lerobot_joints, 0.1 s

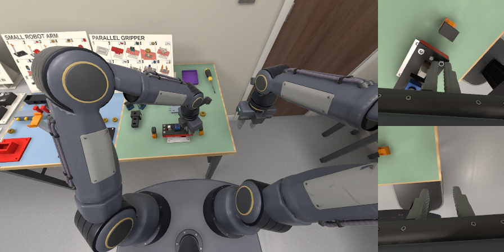R joints 13 1 16 119 -23 63 14, 337 -249 172, 0 0 -100, 0 -100 0, 40. L joints -35 42 3 103 -24 50 -6, 384 -34 78, 0 0 -100, -88 -47 0, 9. Torso joints 431. Base. Head -4 58. Camera 40 -6 670, 53 -4 -85, -7 -100 0
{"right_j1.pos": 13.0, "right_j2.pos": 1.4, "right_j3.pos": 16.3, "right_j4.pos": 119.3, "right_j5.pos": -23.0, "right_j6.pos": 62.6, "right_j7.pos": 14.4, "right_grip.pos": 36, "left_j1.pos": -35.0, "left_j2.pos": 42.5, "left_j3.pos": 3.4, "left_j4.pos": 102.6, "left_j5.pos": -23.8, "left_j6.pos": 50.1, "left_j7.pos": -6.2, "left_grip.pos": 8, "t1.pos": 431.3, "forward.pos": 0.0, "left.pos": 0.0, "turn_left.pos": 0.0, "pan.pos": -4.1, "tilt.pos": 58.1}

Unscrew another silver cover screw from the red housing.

{"right_j1.pos": 13.0, "right_j2.pos": 1.4, "right_j3.pos": 16.3, "right_j4.pos": 119.3, "right_j5.pos": -23.0, "right_j6.pos": 62.6, "right_j7.pos": 14.4, "right_grip.pos": 36, "left_j1.pos": -35.5, "left_j2.pos": 42.5, "left_j3.pos": 2.8, "left_j4.pos": 102.5, "left_j5.pos": -23.2, "left_j6.pos": 50.2, "left_j7.pos": -4.1, "left_grip.pos": 6, "t1.pos": 431.3, "forward.pos": 0.0, "left.pos": 0.0, "turn_left.pos": 0.0, "pan.pos": -4.1, "tilt.pos": 58.1}
